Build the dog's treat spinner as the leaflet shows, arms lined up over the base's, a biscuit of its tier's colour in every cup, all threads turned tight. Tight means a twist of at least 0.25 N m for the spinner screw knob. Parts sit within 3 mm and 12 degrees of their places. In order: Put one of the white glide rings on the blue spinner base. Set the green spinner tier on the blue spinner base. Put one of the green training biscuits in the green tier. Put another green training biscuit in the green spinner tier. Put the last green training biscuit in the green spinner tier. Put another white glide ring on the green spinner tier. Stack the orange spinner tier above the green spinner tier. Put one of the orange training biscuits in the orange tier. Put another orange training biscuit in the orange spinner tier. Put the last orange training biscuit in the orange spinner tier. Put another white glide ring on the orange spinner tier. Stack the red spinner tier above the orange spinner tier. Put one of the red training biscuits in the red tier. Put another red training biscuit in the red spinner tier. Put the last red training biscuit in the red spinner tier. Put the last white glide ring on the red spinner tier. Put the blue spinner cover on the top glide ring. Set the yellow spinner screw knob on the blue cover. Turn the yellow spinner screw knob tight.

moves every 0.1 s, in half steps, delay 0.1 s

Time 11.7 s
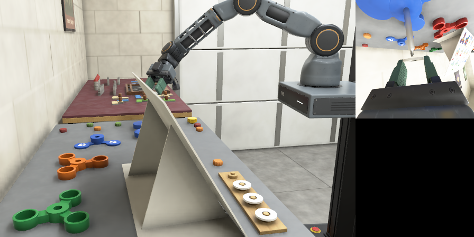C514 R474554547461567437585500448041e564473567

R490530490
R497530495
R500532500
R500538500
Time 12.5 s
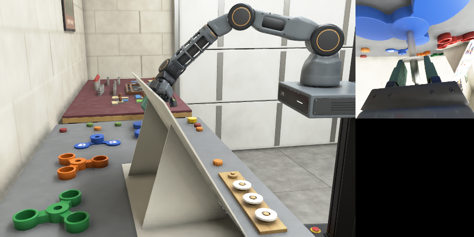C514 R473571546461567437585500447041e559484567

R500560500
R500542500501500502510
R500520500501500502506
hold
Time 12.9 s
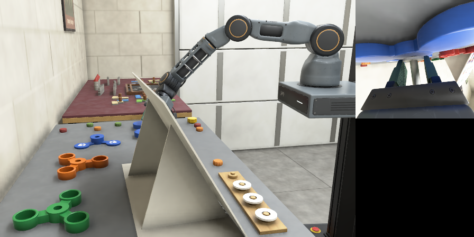C514 R473582546461567437585500448041e557494567

R500502500
hold
hold
hold
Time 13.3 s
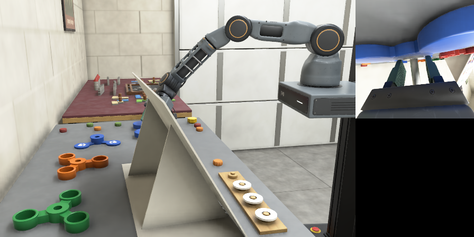C514 R473582546461567437585500447047e557495567

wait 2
R501478502
R502450506502502499500
R504420524508506494500
R512410545515510490516
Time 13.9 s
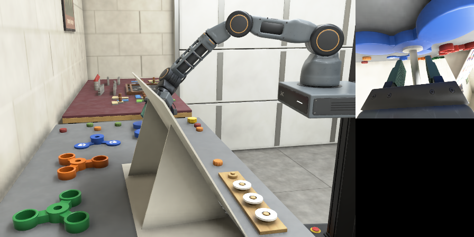C514 R473576547461568438585500447047e558490567

R519414570521516485500
R524428588525520480500
R527442603529524475500
R530456611530526472500
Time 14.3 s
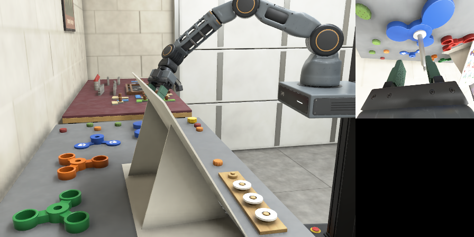C514 R477559562462580454578500437052e564473570

R532460614530526470500
R530466608528526471500
R524474588525522476500
R517482564516516481500
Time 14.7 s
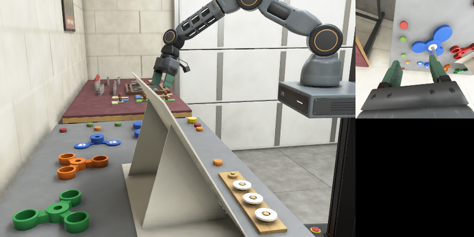C514 R483551584473594477565500424063e569466574

R509490535509508489500
hold
hold
R502500499
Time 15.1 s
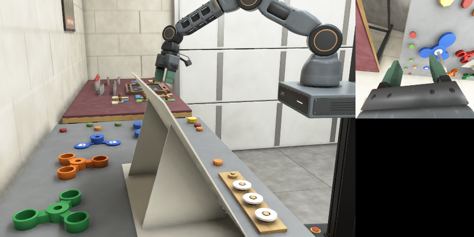C514 R484550590479596484561500421063e569466575

hold
hold
hold
B504500505
B510500514
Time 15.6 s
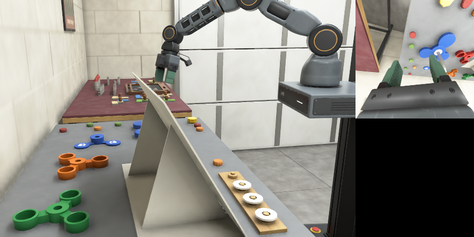C514 R484550590479596484561500421063e569466575

R497502499 B517500525
R496502498 B524501535
B532501546
R498502497 B538502554
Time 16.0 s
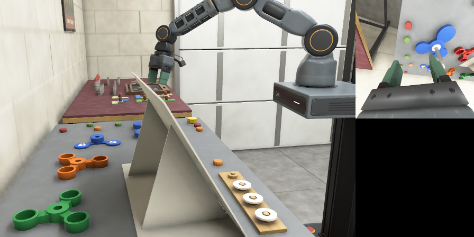C514 R476549580479596482566500425063e562466570

B543502560
R501500497 B548503567
B552503572
B555504577
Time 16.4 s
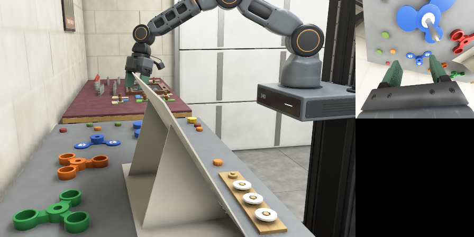C514 R455550542483596479580500439063e538466546

B558504581
B560505584
R501500497 B561505584
B560505583
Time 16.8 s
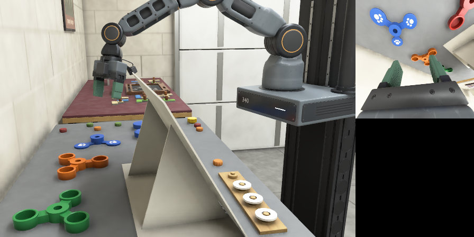C514 R441550499488596476590500457063e523466525

B559505580
B556505578
R500500500 B553504572
B549504566
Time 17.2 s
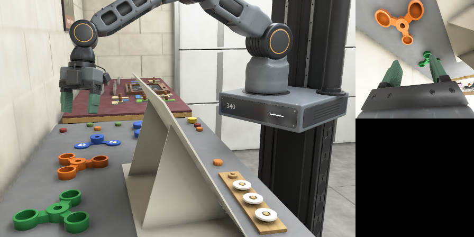C514 R437550441495596474598500483063e509466484

R498500501 B545503560
B538502552
B533502543
R499500503 B525502535
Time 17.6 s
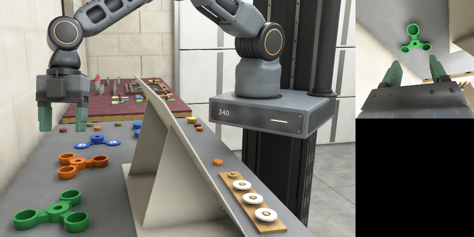C514 R441550407499596473600500498063e505466465

B519501526
R499498503 B511501515
R498498504
hold
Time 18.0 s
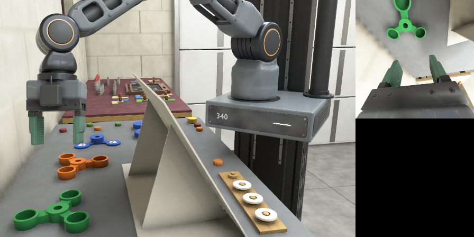C514 R445550391501596473600500506063e505466453

hold
hold
R498504501502500499500 B500500500
R493516515510506500500
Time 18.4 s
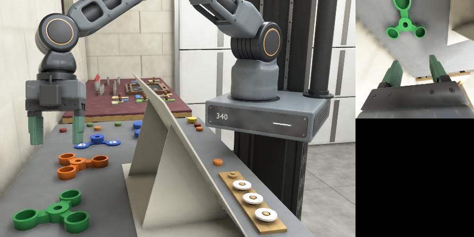C514 R445550391501596473600500506063e505466453

R484534530519512499500
R478556542526516499500
R474576547532518500500
R477588540527516501500
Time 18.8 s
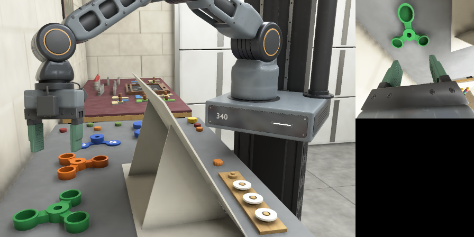C514 R441558398500599487600499497063e501474451

R484590530519512499500
R492574517512506499500
R497554507
R500526500
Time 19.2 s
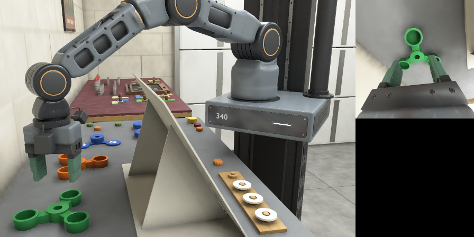C514 R438574403500600500600500490063e498484449

hold
R500500500
hold
hold
R503514512
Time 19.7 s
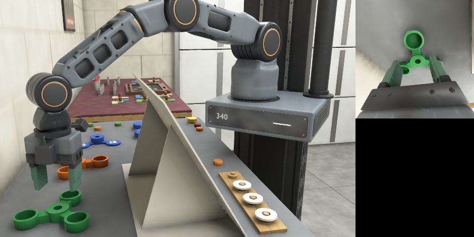C514 R438577403500600500600500490063e498486449

R508530526
R510542532
R509544528
R506542515
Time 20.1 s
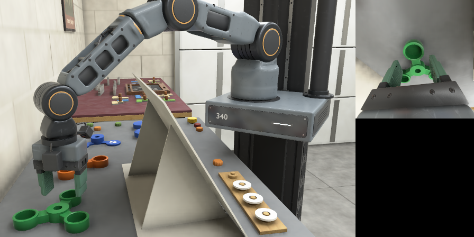C514 R440584408500600500600500490063e497486450

R502534506
R500520500
hold
R500500500
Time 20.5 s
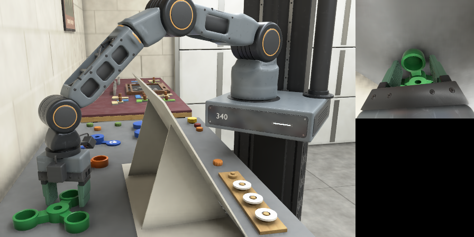C514 R440590409500600500600500490063e496489450

R500498500500500500475
hold
hold
hold
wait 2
